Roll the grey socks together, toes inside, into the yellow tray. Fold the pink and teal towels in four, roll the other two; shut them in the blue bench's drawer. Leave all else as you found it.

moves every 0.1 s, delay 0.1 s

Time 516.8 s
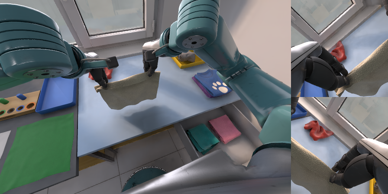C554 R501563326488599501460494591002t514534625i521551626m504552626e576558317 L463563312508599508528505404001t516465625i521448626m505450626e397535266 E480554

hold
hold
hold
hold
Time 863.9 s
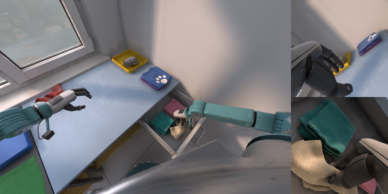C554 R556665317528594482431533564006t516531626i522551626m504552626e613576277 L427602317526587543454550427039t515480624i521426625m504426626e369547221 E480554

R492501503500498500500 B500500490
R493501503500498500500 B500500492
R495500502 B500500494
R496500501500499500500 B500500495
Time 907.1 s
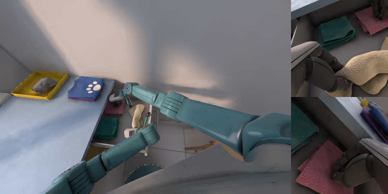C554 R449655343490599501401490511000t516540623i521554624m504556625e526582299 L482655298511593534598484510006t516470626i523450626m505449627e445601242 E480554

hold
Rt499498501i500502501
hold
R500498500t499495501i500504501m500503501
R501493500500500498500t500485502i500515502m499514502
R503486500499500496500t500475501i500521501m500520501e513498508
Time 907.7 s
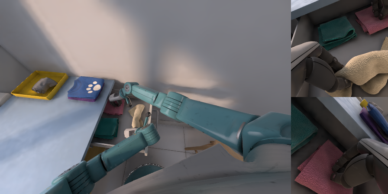C554 R449654343490600501401490511005t515536624i521556625m504557625e526582299 L482655298511593534598484510006t516470626i523450626m505449627e445601242 E480554

R505480499499501495500t500474500i500522500m500521500e518496512
R510479497498501495500i500518499m500516499
R515481495498502495500m500514499
R519485495498502495500m500515499
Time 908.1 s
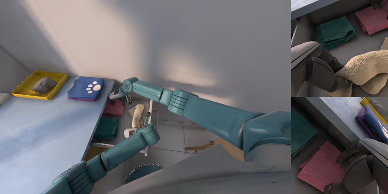C554 R453647342498600499401498512055t515510625i521582626m504578626e534582303 L482655298511593534598484510006t516470626i523450626m505449627e445601242 E480554

R522489495498502495500t500499500m500512499
R524491495498503495500m500502500
R524491494498503496500m500496501
R524494495497503496500
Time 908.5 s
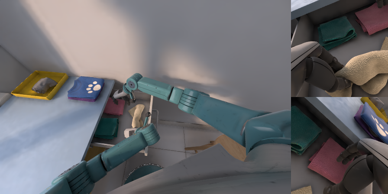C554 R463643340505600497401506516064t515508624i521585626m504590625e544583305 L482655298511593534598484510006t516470626i523450626m505449627e445601242 E480554

R525498496497503496500m500497500
R525501495498503496500
R525503495499503497500
R525504496498504498500
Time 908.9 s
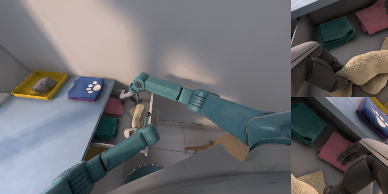C554 R473642338510599494403511520062t515508624i521585626m504585625e554584305 L482655298511593534598484510006t516470626i523450626m505449627e445601242 E480554

R526504496498504498500
R523504496499503497500
R518503497499502497500
R511502498
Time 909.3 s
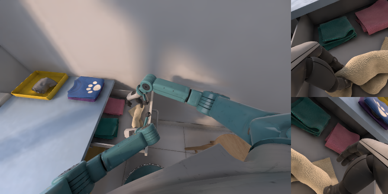C554 R484643336513599492404515525062t515508624i521585626m504585625e563585304 L482655298511593534598484510006t516470626i523450626m505449627e445601242 E480554

hold
hold
hold
R501503500500500501500
R502507499501500503500
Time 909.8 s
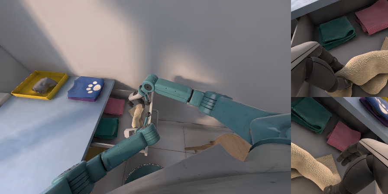C554 R486644336514599491405516526062t515508624i521585626m504585625e566585303 L482655298511593534598484510006t516470626i523450626m505449627e445601242 E480554

R503511499502499505500
R504512499503499506500
R503513499
R502514499502500502500
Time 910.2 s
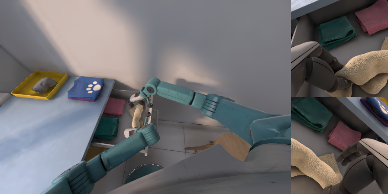C554 R486648335508599493404509525062t515508624i521585626m504585625e569587301 L482655298511593534598484510006t516470626i523450626m505449627e445601242 E480554

R501515500
R501514500
R500511500
R500508499
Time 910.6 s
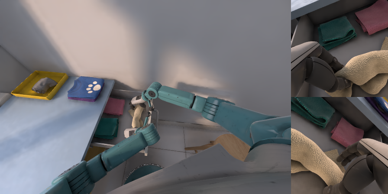C554 R487653336506600495403507525062t515508624i521585626m504585625e569589299 L482655298511593534598484510006t516470626i523450626m505449627e445601242 E480554

R500505500
R500502500
hold
hold
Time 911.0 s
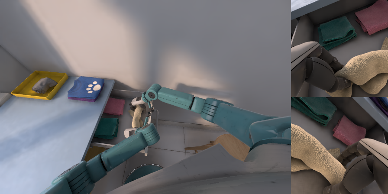C554 R487656335506600495403507525062t515508624i521585626m504585625e568590298 L482655298511593534598484510006t516470626i523450626m505449627e445601242 E480554

Rt500505500i500496500m500495500
hold
Rt500505500i500496500m500495500
Rt500504500i500495500m500495500
Rt500504500i500495500m500495500
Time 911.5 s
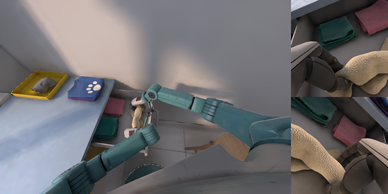C554 R487656335506600495403507525053t515513624i521581626m504580625e568590298 L482655298511593534598484510006t516470626i523450626m505449627e445601242 E480554

Rt500504500i500495500m500495500
Rt500504500i500494500m500495500
Rt500504500i500494500m500495500
Rt500504500i500494500m500495500
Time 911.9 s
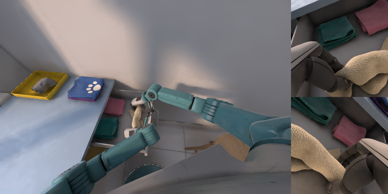C554 R487656335506600495403507525043t515517624i521575626m504575625e568590298 L482655298511593534598484510006t516470626i523450626m505449627e445601242 E480554

Rt500504500i500494500m500495500
Rt500504500i500494500m500495500
Rt500505500i500494500m500495500
Rt500505500i500494500m500495500
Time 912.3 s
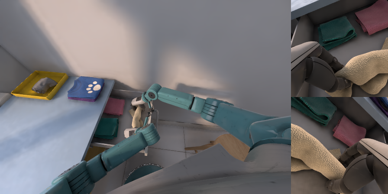C554 R487656335506600495403507525030t515522624i521567626m504568625e568590298 L482655298511593534598484510006t516470626i523450626m505449627e445601242 E480554

Rt500505500i500494500m500495500
Rt500505500i500494500m500495500
Rt500505500i500493500m500495500
Rt500505500i500493500m500495500
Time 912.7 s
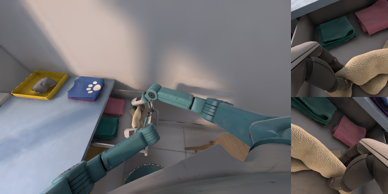C554 R487656335506600495403507525018t515528625i521559626m504561625e568590298 L482655298511593534598484510006t516470626i523450626m505449627e445601242 E480554

Rt500505500i500493499m500495500
Rt500506500i500492499m500495500
Rt500507500i500492499m500495500
Rt500506499i500492498m500494500
